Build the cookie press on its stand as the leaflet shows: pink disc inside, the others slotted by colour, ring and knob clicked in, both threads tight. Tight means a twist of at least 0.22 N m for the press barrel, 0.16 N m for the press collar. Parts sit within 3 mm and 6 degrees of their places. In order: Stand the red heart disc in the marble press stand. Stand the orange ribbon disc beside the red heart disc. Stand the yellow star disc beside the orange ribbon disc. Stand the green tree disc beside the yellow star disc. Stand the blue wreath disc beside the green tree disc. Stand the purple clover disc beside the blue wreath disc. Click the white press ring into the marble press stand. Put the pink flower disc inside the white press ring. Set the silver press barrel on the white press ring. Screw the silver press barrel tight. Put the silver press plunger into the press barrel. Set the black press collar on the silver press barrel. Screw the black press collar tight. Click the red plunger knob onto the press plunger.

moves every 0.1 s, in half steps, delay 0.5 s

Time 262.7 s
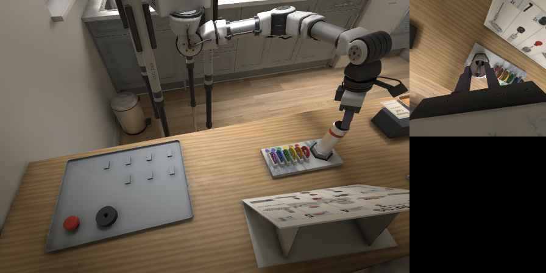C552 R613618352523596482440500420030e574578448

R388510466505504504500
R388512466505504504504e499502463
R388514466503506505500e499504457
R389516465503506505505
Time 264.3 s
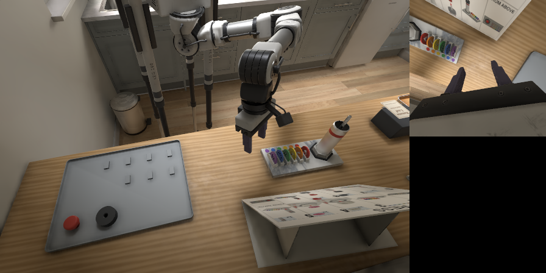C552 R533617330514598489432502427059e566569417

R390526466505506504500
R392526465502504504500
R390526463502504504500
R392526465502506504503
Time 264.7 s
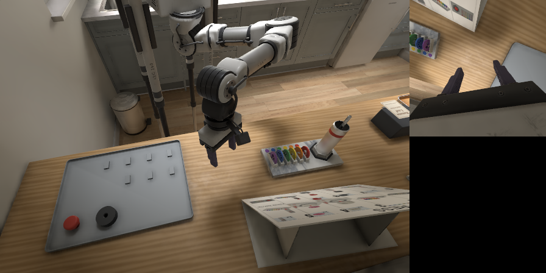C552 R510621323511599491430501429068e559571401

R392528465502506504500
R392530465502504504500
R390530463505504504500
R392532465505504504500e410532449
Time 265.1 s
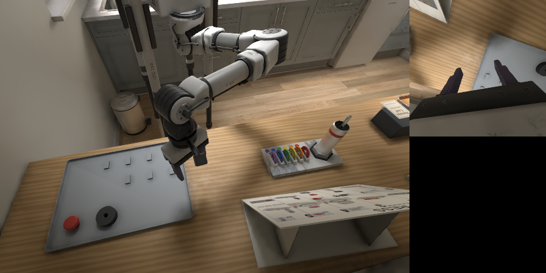C552 R488627316508599493427501431072e547573384

R392532465502504504500
R393536466502504504500
R394538464502506504500
R402540468502506504500
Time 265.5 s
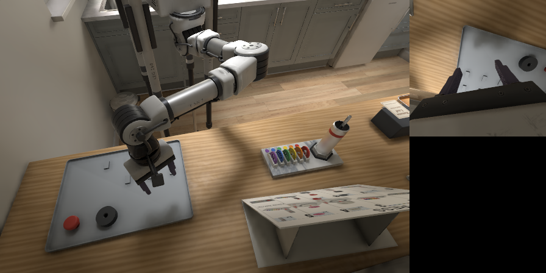C552 R465633308505600495425501434075e531576371

R412540471502504504500
R433536478
R454530483500502503500
R475518490
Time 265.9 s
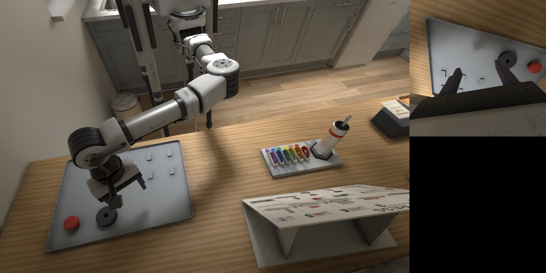C552 R443639301503600498423501436075e510582361

hold
hold
hold
hold
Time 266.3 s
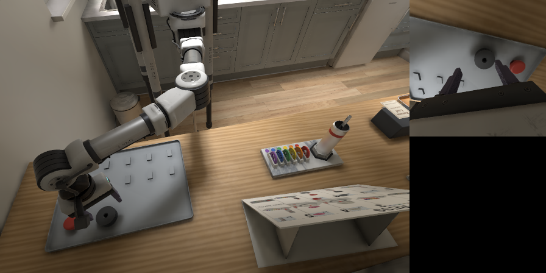C552 R424648296501600500421501438075e491588357

R500516500
R500532500
R502548501
R500550500
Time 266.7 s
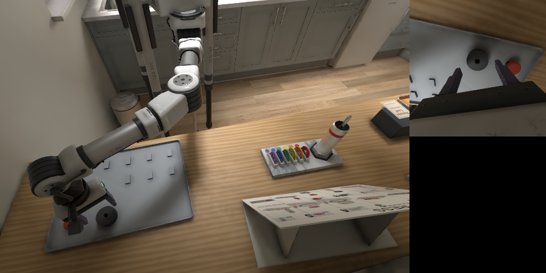C552 R421650294500600500421500439075e487589356

R500544500
R500530500500498500496
R500516500500500500500
hold
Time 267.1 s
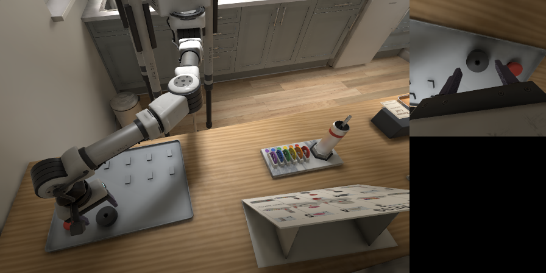C552 R421653294500600500421500439075e487591356

hold
R500498500500500500496
hold
R500500500500500500496
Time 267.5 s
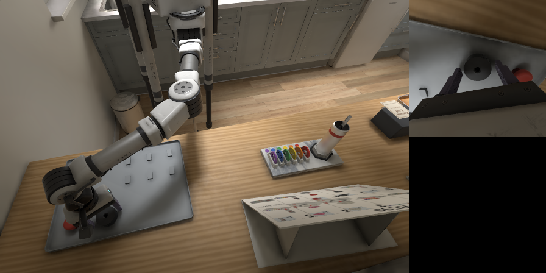C552 R421662294500600500421500439075e487595356

hold
R500500500500500500496
hold
R500500500500500500496
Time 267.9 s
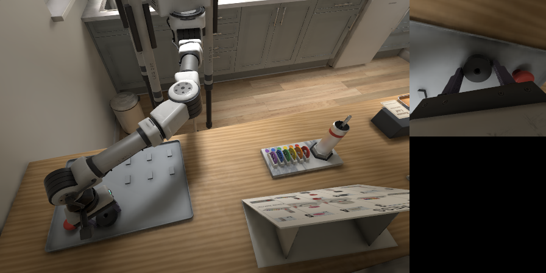C552 R421662294500600500421500439067e487595356

hold
R502496501
R506480502500498500500
R513462503500494500500
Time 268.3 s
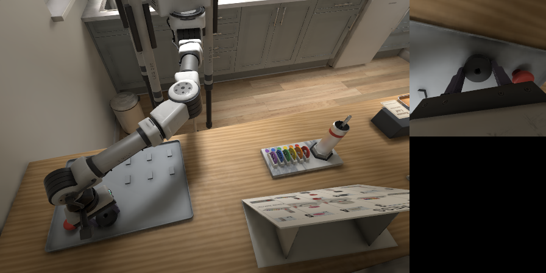C552 R421662294500600500421500439059e487595356

R538448511500482500500
R566442521500472500500
R589444527500464500500
R597452531500462500500
R599460530503460500500
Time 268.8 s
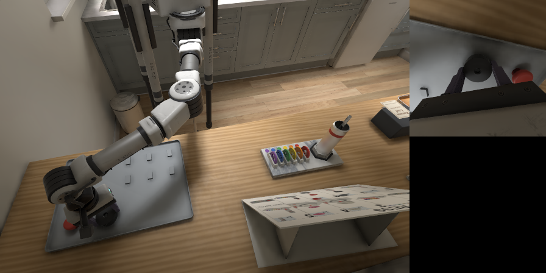C552 R422660295500600500421500438058e488595356

R599460530503460500500
R602462530501460498500
R602462530501460498500e588482544
R602464530500460500500
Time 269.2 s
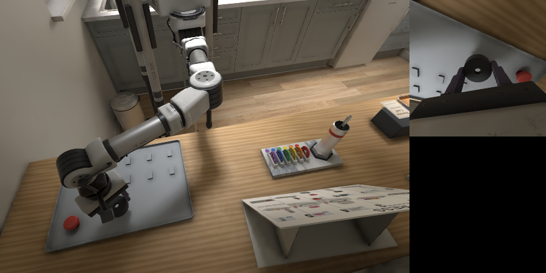C552 R436649299500600499436499424058e502588358

R601466532502460501500
R603466533503462500500
R603468533501462498500
R602468530501462498500
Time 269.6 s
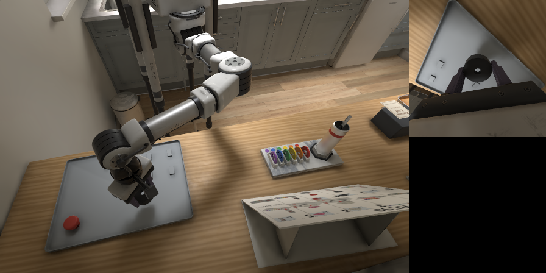C552 R456640305500600499460499409058e522582365

R602468530500460500500
R602468530500460500500
R604468532500462500500
R604470532501462498500e547488565
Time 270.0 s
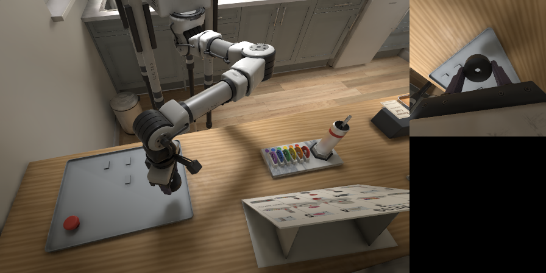C552 R478633312500600500486500401058e538578376

R601470532503462500500
R601472532502460501500
R602470530500460500500
R604472532500462500500
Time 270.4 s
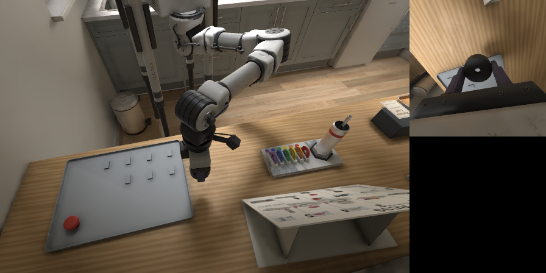C552 R499627318500600499515499401058e551574389

R604472532501462498500
R604472532501462498500
R602472530500460500500
R602474530500460500500e515494551
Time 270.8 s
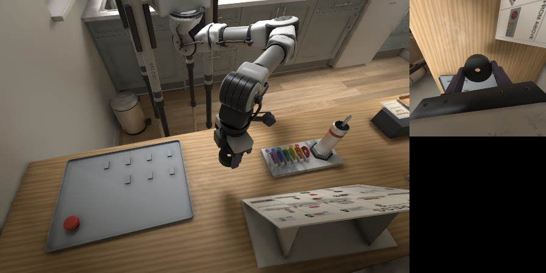C552 R520621324499600500542500409058e561571403

R604474532500462500500e513498544
R604476532501462498500
R604476532501462498500
R602476530498460499500
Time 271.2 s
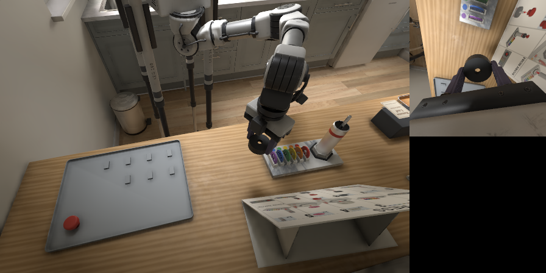C552 R541615331500600500565500424058e566567416

R604478532498460499500
R604480532500462500500
R605482533501462498500
R604484532501462498500
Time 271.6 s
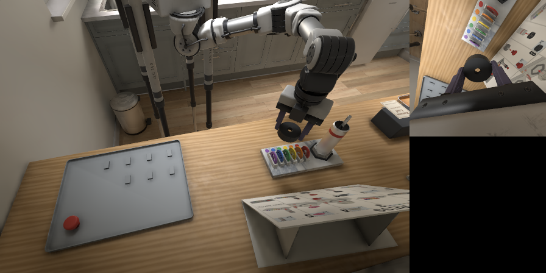C552 R563610337500600500584501445058e568566426

R602486530501462498500
R594494528500464500500
R579502524498470499500
R558506517498478499500
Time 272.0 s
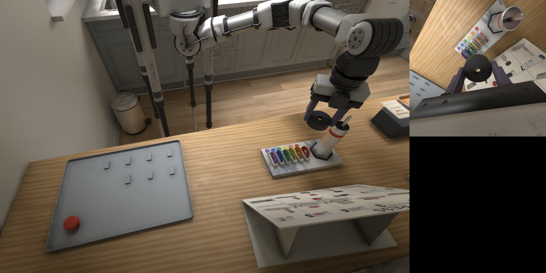C552 R584605344499600500596501470058e569564431

R538504511501486498500
R519502505501492498500
hold
hold
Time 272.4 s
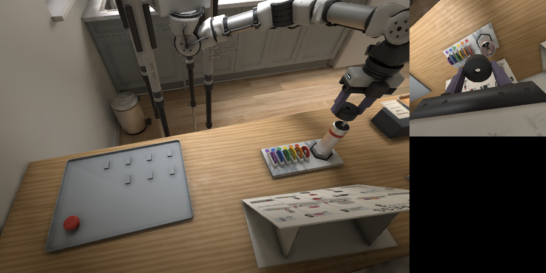C552 R605603350499600500600501497058e568563431

hold
R500518500
R499538502
R499556502
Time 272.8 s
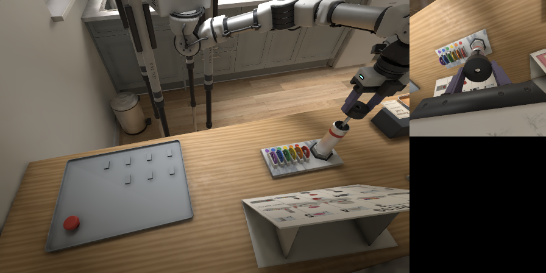C552 R612604352500600500600500506058e568564429

R499560502
R500552500
R500540500
R500528500
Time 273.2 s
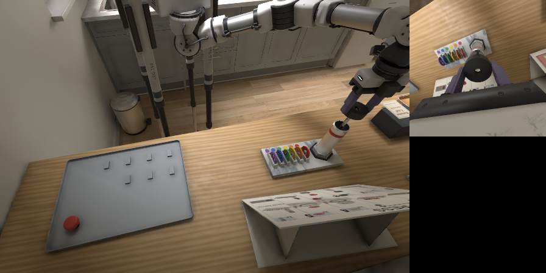C552 R612606352500600500600500506058e569565430

R500520500
R500512500
hold
hold
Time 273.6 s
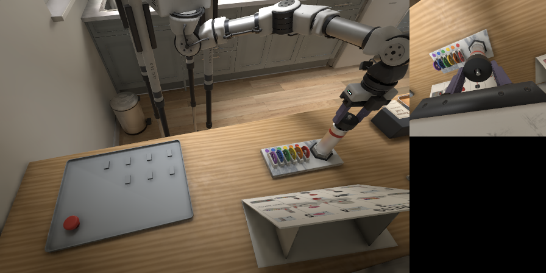C552 R612617352500600500600500506058e571570433

R500500500500528500505
R500500500500558500500
R500500500500586500500
R500500500500602500500
